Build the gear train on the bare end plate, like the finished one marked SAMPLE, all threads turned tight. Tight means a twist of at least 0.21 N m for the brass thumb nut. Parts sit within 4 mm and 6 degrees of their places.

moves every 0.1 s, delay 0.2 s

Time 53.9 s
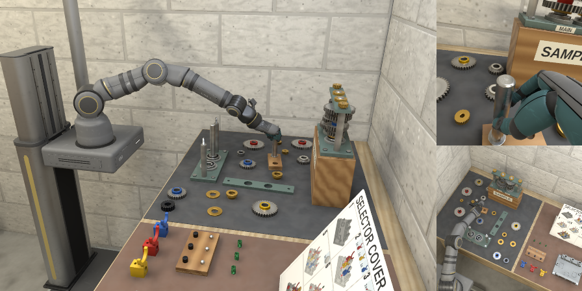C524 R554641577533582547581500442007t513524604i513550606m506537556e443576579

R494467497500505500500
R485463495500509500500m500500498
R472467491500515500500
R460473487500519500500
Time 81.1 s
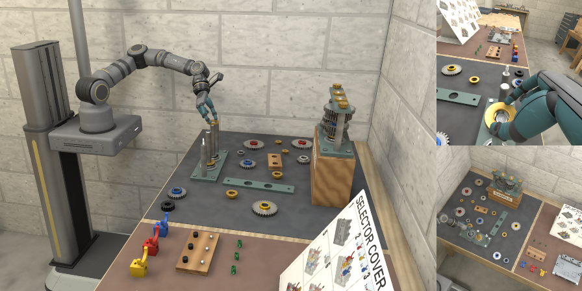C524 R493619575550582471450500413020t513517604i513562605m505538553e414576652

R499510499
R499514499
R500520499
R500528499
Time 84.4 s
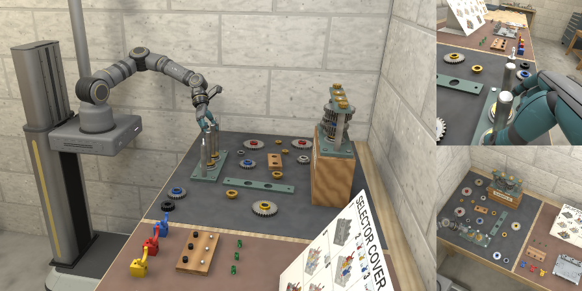C524 R493626574550583475456500410040t512503604i513576605m505536562e413574652

R503489502
hold
hold
hold
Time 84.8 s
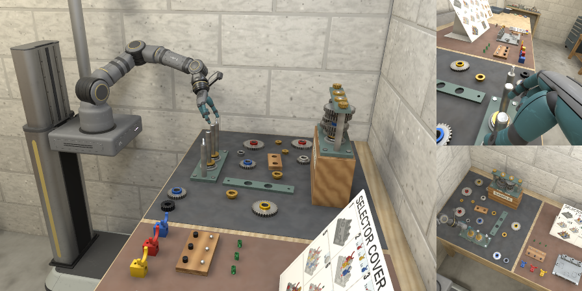C524 R494618576549584477459500409040t512503604i513576605m505536562e413572651

B501500500
B507500500
R500500499 B518500500
B531500500
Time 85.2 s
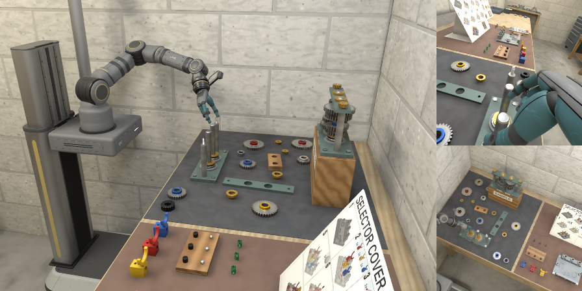C524 R495618576550584477459500409040t512503604i513576605m505536562e414572650

B543500500
B553500500
B559500500
B563500500
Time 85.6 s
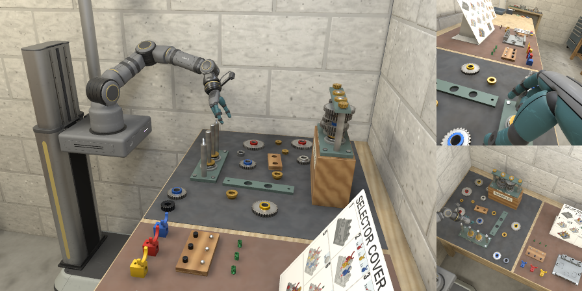C524 R511618572550584477459500409040t512503604i513576605m505536562e430572647

B564500501
B563500501
B558500500
B550500500
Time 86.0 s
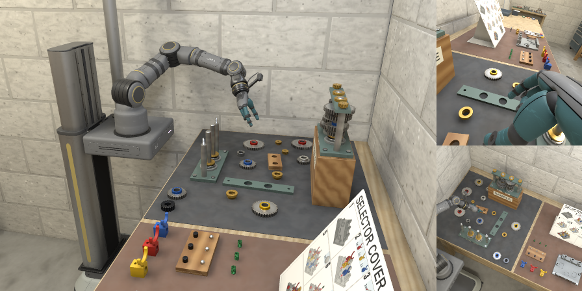C524 R538618567550584477459500409040t512503604i513576605m505536562e456572642

B540500500
B528500500
B515500500
hold
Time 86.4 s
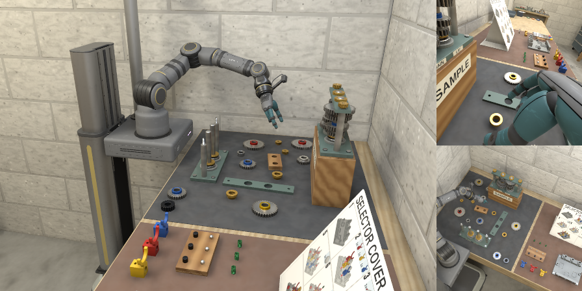C524 R556618563549584477459500409040t512503604i513576605m505536562e474572638

hold
hold
hold
hold
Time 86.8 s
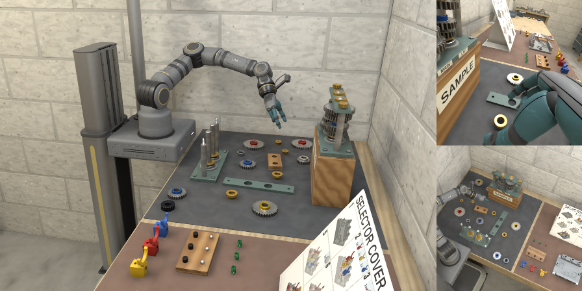C524 R556618563550584477459500409040t512503604i513576605m505536562e475572638

R503503503
R507508507500499501500
R512521513501497501500
R517534518501496502500
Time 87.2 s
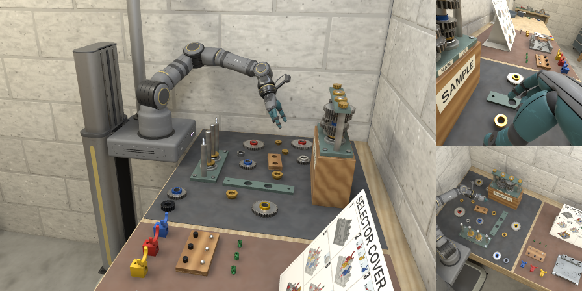C524 R558619564549584478459499409040t512503604i513576605m505536562e475572638

R521546523501495502500
R523553525501495502500
R523555526501495502500
R522554524502495502500
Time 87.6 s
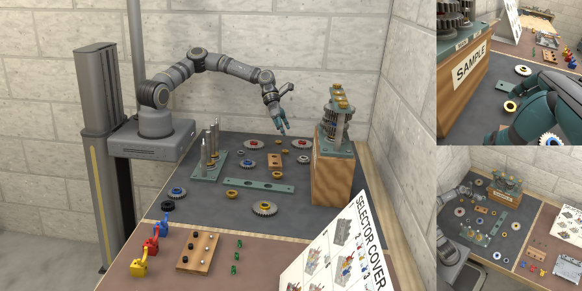C524 R565634572548585481464499407040t512503604i513576605m505536562e479579638

R518547521502495502500
R514537516501496501500
R508523510
hold
